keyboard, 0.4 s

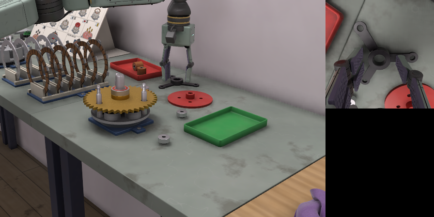R 48 389 1225, 0 100 0, 95 0 -32, 54. Base. Camera 417, 1 38 93, 100 -1 0

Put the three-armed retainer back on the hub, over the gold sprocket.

> f1 x28
